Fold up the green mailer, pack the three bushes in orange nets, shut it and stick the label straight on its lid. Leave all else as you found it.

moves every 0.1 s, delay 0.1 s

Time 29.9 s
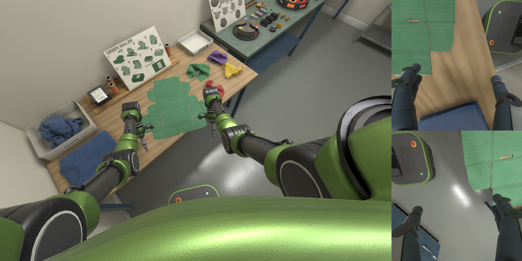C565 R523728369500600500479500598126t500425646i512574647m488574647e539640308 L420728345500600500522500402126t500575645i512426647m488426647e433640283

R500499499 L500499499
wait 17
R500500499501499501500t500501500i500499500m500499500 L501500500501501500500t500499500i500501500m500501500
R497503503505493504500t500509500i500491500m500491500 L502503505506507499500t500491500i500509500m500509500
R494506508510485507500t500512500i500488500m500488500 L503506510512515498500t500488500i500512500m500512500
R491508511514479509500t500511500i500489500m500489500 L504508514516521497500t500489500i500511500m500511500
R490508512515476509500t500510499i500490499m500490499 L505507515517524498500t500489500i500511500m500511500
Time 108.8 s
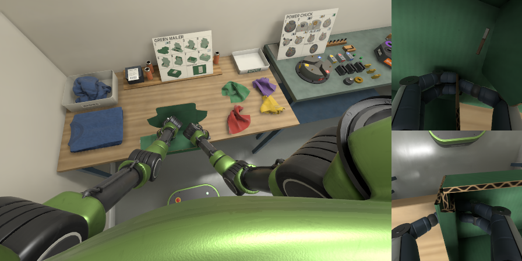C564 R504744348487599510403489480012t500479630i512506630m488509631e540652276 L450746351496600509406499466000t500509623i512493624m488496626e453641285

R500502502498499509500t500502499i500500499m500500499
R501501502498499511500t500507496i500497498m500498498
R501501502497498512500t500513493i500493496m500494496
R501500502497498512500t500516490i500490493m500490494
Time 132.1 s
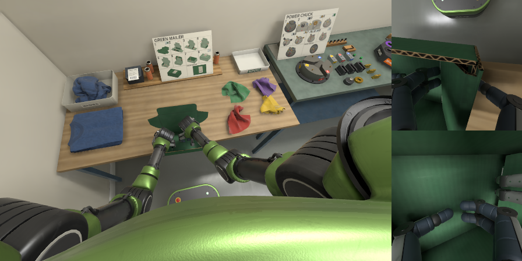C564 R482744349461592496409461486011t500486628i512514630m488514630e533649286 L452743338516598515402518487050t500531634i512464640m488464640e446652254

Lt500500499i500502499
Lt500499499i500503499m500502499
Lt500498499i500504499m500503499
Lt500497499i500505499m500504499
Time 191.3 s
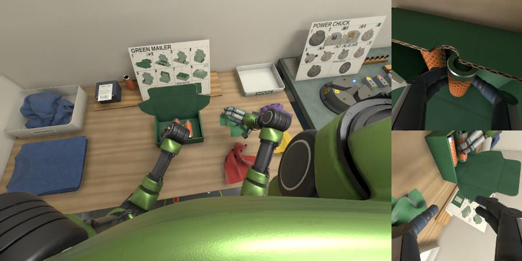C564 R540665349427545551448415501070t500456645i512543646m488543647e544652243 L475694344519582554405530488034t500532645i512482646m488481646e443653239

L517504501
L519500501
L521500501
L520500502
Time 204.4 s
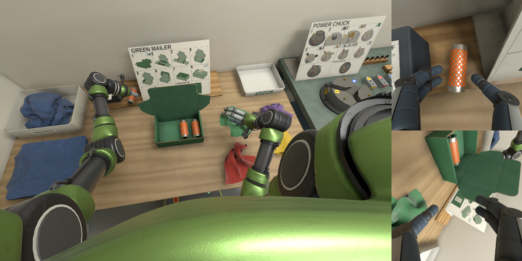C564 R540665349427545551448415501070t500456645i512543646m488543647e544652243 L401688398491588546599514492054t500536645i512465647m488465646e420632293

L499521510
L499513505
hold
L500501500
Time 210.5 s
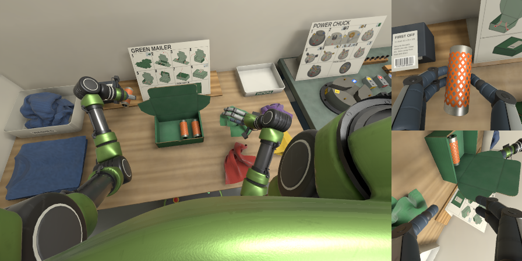C564 R540665348427545551448415501070t500456645i512543646m488543647e544652243 L406672378492586551599511496033t500529645i512477647m488480646e426643276

L501496426505497498500
L503496427505497498500
L511496429504497497500
L522497435503496497500
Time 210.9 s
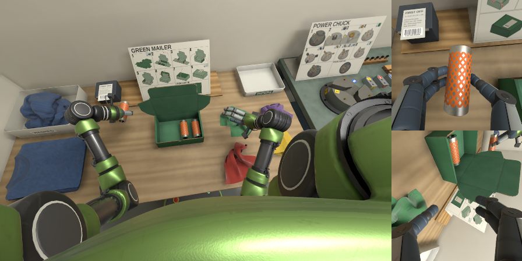C564 R540665348427545551448415501070t500456645i512543646m488543647e544652243 L406671355492583555600509500033t500529645i512477647m488480646e432651255

L539498451501496497500t500477493i500521492
L554499469499496497500
L565500486497496497500
L570501496495496497500
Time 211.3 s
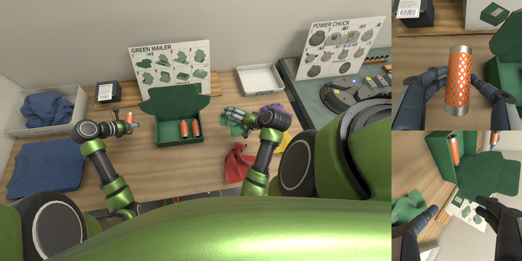C564 R540665349427545551448415501070t500456645i512543646m488543647e544652243 L419671340493583556600506505033t500529645i512477646m488480646e442653238

L571501501495496497500
L572501502495497497500
L572502502495497496500
L571505503496497496500
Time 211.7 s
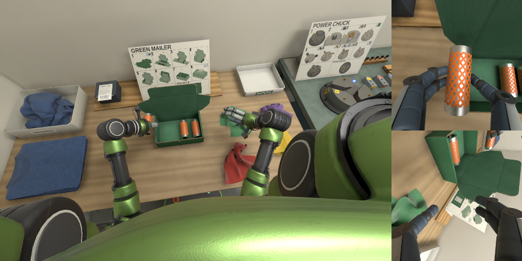C564 R540665349427545551448415501070t500456645i512543646m488543647e544652243 L439672340492586551600504509033t500529645i512477646m488480646e444653231

L565515504496497496500
L556529504497498496500
L538545503498498495500
L520556502
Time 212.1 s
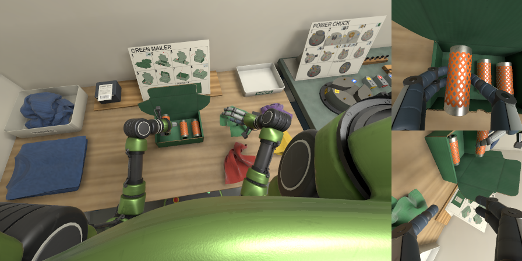C564 R540665349427545551448415501070t500456645i512543646m488543647e544652243 L462679342494589546599500512033t500529645i512477646m488480646e442653232

L507552501500500497500
L501540500
L499526499
L499517498
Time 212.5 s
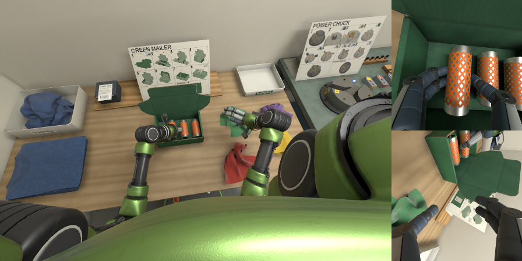C564 R540665349427545551448415501070t500456645i512543646m488543647e544652243 L466695343497589545599497513033t500529645i512477646m488480646e442653230

L499509498
hold
hold
hold
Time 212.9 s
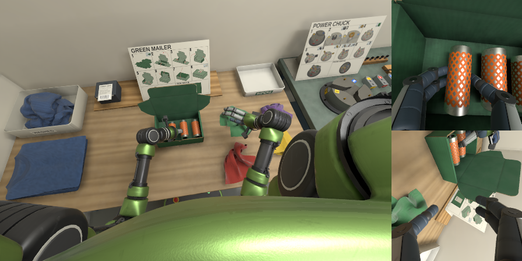C564 R540665349427545551448415501070t500456645i512543646m488543647e544652243 L466699343497589545599497513033t500529645i512477646m488480646e442653229

hold
L500499499t500488497i500511497m500510496
L500498499t500499500i500501500m500501500
L500496499t500501500i500499500m500499500
L500493499t500502500i500497500m500497500
L500486499503500500500t500503500i500496500m500497500
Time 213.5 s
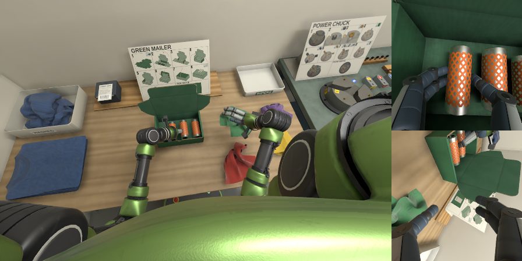C564 R540665349427545551448415501070t500456645i512543646m488543647e544652243 L466699343497589545599497513037t500531645i512476647m488478647e442653229

L501480498506500501500t500508500i500489500m500489500
L501476498508500502500t500516500i500482500m500478499
L500476498508499503500t500511500i500485500m500482499
L500482498t500505500
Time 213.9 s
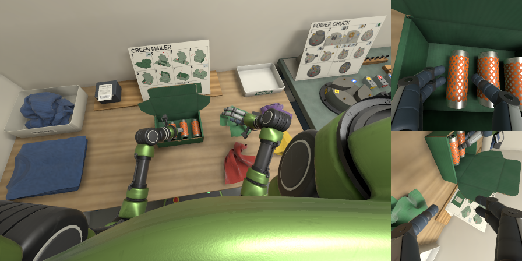C564 R540665349427545551448415501070t500456645i512543646m488543647e544652243 L466693343496587550599497513054t500539645i512467647m488468647e441653227

Lm500497500
L500496499
L500498499501500500500
Li500499500
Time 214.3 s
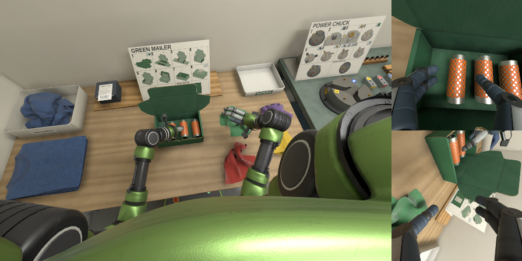C564 R540665349427545551448415501070t500456645i512543646m488543647e544652244 L466689343494584554599499513070t500544645i512458647m488457646e441653226

hold
hold
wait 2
L499501500
hold
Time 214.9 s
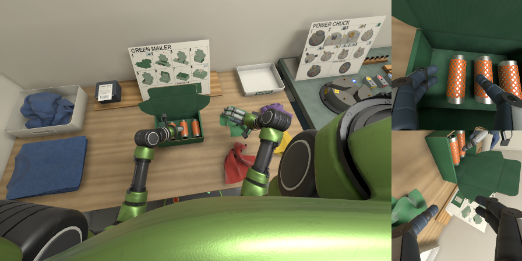C564 R540665349427545551448415501070t500456645i512543646m488543647e544652243 L466689343494584554599498513070t500544645i512457647m488457647e441653225

hold
hold
L500499499
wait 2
R500498499 L500498499
R500494499e500494500 L500494499e500494500
R500487499e500487500 L500487499e500487500
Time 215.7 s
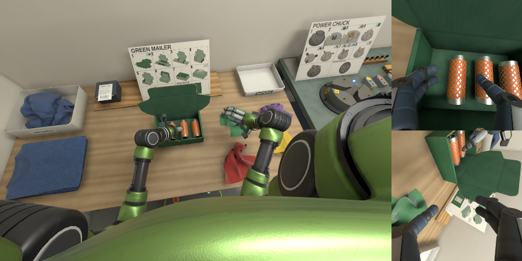C564 R540665349427545551448415501070t500456645i512543646m488543647e544652243 L466689343494584554599498513070t500544645i512457647m488457647e441653225

R500479499e500479500 L500479499e500479500
R500472499e500475501 L500472499e500475500
R500467499e501473502 L500467499e500473501
R500466499e501473502 L500466499e500472501
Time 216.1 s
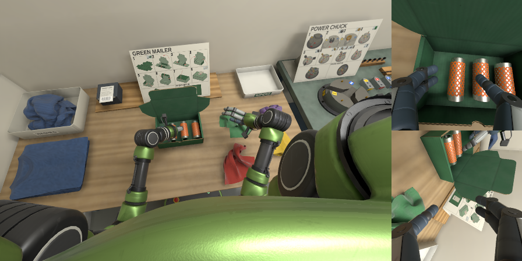C564 R540665349427545551448415501070t500456645i512543646m488543647e544652244 L466689343494584554599498513070t500544645i512457647m488457647e441653225

R500468499e500472501 L500468499e500472501
R500471499e500472500 L500471499e500472500
R500472499e500472500 L500472499e500472500
R500472499e500472500 L500472499e500472500
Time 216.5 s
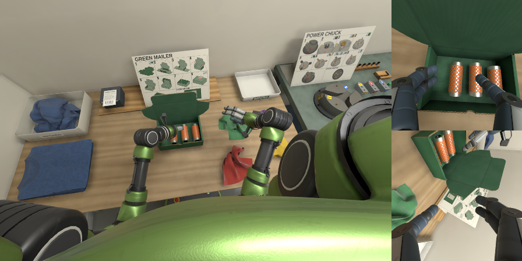C564 R540663349427545551448415501070t500456645i512543646m488543647e544652244 L466687343494584554599498513070t500544645i512457647m488457647e441653226

R500472499e500472500 L500472499e500472500
R500472499e500472500 L500472499e500472500
R500472499e500472500 L500472499e500472500
R500472499e500472500 L500472499e500472500
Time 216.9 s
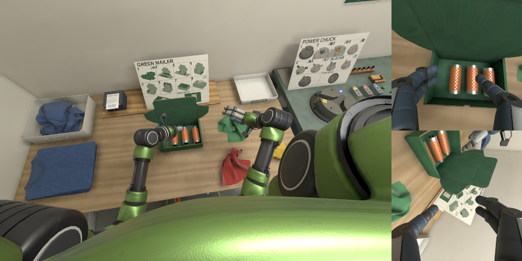C564 R540663349427545551448415501070t500456645i512543646m488543647e544652244 L466687343494584554599498513070t500544645i512457647m488457647e441653226

R500472499e500472499 L500472499e500472500
R500472499e500472499 L500471499e500472500
R500474498e500472499 L500474499e500472500
R500479498e499472497 L500479499e500473499
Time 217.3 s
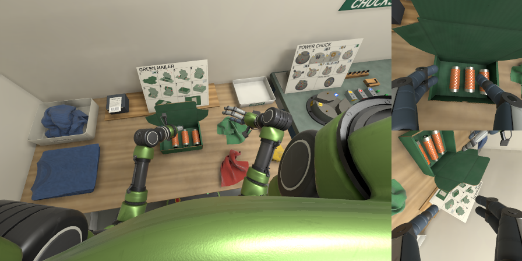C564 R540663349427545551448415501070t500456645i512543646m488543647e544652244 L466687343494584554599498513070t500544645i512457647m488457647e441653226

R500486499e499480498 L500486499e500481499
hold
hold
hold
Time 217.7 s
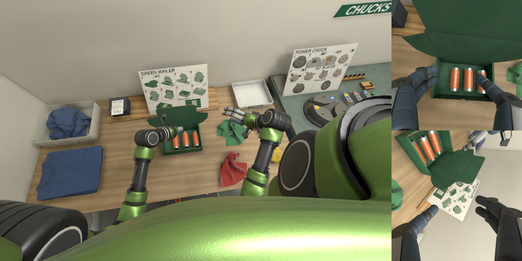C564 R540665349427545551448415501070t500456645i512543646m488543647e544652244 L466689343494584554599498513070t500544645i512457647m488457647e441653225

R499500500 L498499501501502502500
R495508506497498503500 L487502510506509508500
R491518513493496507500 L475504520511517515500
R488525519490495510500 L467505527515523520500
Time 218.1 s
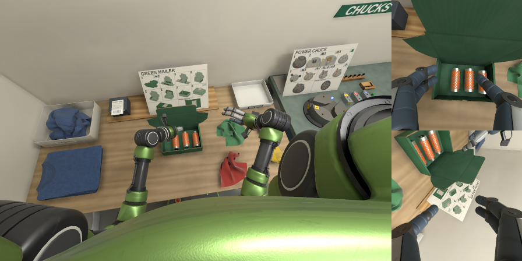C564 R539666350426545550449414501070t500456645i512543646m488543647e544652244 L465689344493583556599501510070t500544645i512457647m488457647e441653226

R486527522489494511500 L466505529516526522500
R485527522489494511500 L467504528517528521500
R485525521489494511500 L469503525517529521500
R484522520488495511500 L472502521518530520500
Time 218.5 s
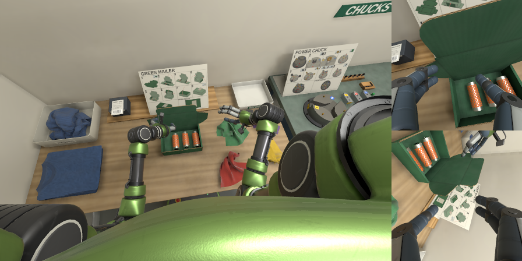C564 R535674356418541540459409508070t500456645i512543646m488543647e548653254 L454691353494570571596524485070t500544645i512457647m488457647e442653230

R484520520488495511500 L475501518518531519500
R483518519488495511500 L477501514518531517500
R483516519488495511500 L478500511519532516500
R483513519488495511500 L480500506519532515500
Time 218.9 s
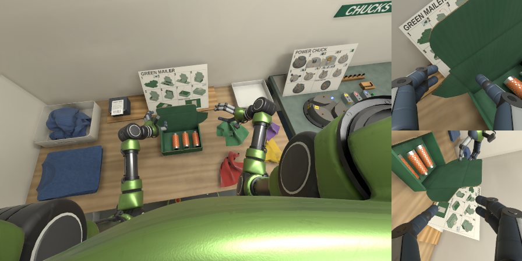C564 R530682363411535530470407519070t500456645i512543646m488543647e552653266 L445691361507554584579548462070t500544645i512457647m488457647e443653236

R483511518487495510500 L482499502520532514500
R483509517487495510500 L483498496520532513500
R482507516487495510500 L484497492521532512500
R482504515487495510500 L484496487521532511500
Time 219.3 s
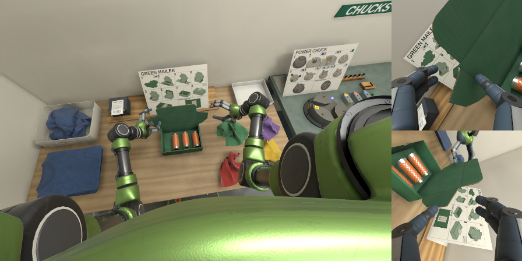C564 R524686368406527520480407531070t500456645i512543646m488543647e554652278 L440691362531539587554569451070t500544645i512457647m488457647e441653240

R482502514487495510500 L484496482522532510500
R482500514487496510500 L483495477523532509500
R481498513488496510500 L483495473524531508500
R476498507491497507500 L482494469525531508500
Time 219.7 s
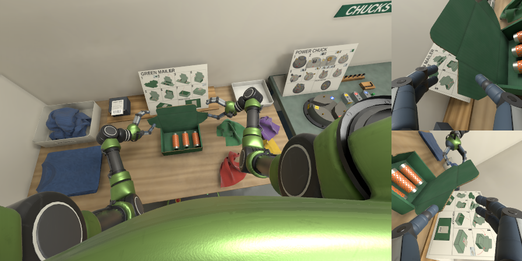C564 R518687373402518511489411543070t500456645i512543646m488543647e556648290 L435690357557523579527585455070t500544645i512457647m488457647e438653245

R470498501 L481495465526530507500
R465499496 L479494462527529507500
R463499494 L477496464526527506500
R462499493 L475504490519520504500
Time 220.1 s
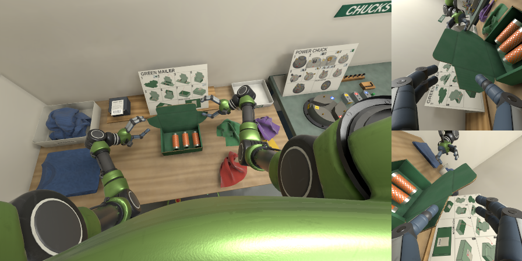C565 R509687375401513507493414550070t500456645i512543646m488543647e554647295 L429688346580509560508597475070t500544645i512457647m488457647e434652248

R464499493501501500500t500499500 L473513521
R474499494507501501500 L474520547504505501500
R486499494514501502500 L480522558
R496499493520501503500 L499519556
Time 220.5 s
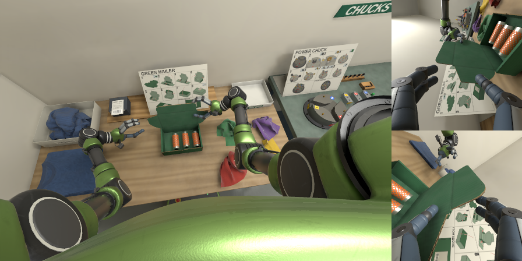C564 R498686374401513508493413549070t500456645i512543646m488543647e551648293 L421691349589502546502600491070t500544645i512457647m488457647e424649260

R501498492522502503500t500501500 L520515547
R503499491523502503500 L532509531
R503500490524502503500 L533504515498499501500
R502502490525502503500 L524501499488498500500
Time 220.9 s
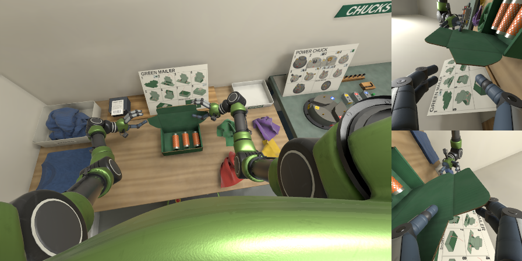C565 R497686371401508512496404528071t500455645i512543646m488543647e551650283 L424696365589502545502600491070t500544645i512457647m488457647e417641275

R502503490527502503500t500501501 L515500488477497499500
R502508489531503504500 L509500486471497500500
R502514488535503505500 L508502487471497500500
R502520488534503505500 L508503490472497500500
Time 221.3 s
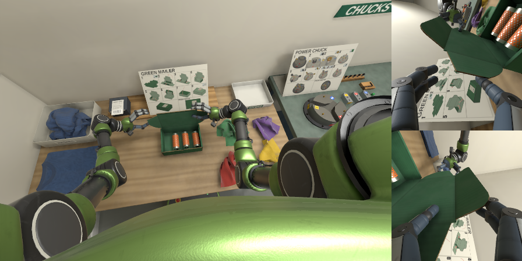C564 R497687368401502514499400506069t500457645i512543646m488543647e551652275 L430697365588509546502597477070t500544645i512457647m488457647e421644273

R502525490528503505500t500496500i500499500 L509503491473497500500
R501528493519503503500t500491500 L510504493475498501500
R501529495511503502500t500488500i500497500 L511504494477499501500
R501525498505503500500t500486500i500495500 L513504495478499502500
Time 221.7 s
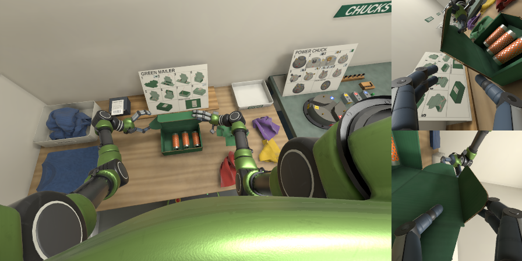C564 R498693365402490515505404471063t500465645i512547647m488543647e551653270 L433699361586525544503584445069t500544645i512457647m488457647e423644274

R501521500501502500500t500485500i500493500 L514504495478499502500
R500514500t500485500i500492500 L520505496479498504500
R501506501t500485500i500491500m500498500 L523505498482498505500t500502500
R506488503499500499500t500486500i500490500m500496500 L520504499488499505500t500503501
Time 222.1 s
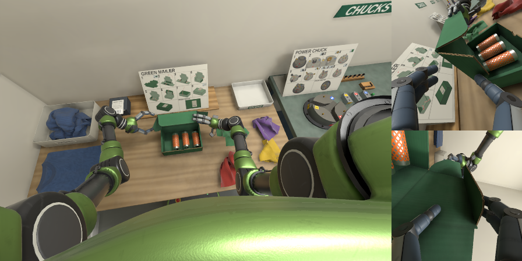C564 R498700364402489517505405469070t500460645i512547647m488546647e551653271 L437700360585538537502568427068t500542645i512457647m488457647e424643277

R512472505496499498500t500487500m500495500 L513502500494499503500
R520467507491498498500t500503500i500497500m500499500 L513500501498498504500t500503501
R525472508485498497500t500517499i500496500m500496500 L517500501501497507500t500502500
R529478508481498497500t500527497i500490499m500490499 L519499501504497509500
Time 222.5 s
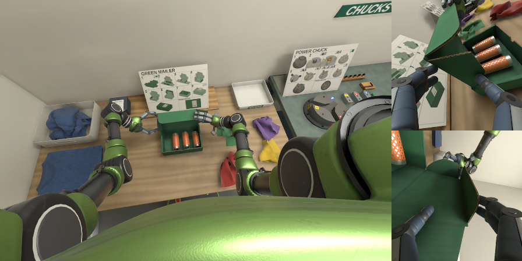C564 R500694365402491517504404473078t500448646i512543647m488543647e551653269 L442702360582546534500560420070t500545646i512457647m488457647e427643277

R531483508479498497500t500527495i500485498m500485498 L517498502507497509500
R535486509481498497500t500493501i500502500m500503500 L512498502506498506500
R538490510483498497500 Lt500498500
R541492512484498498500
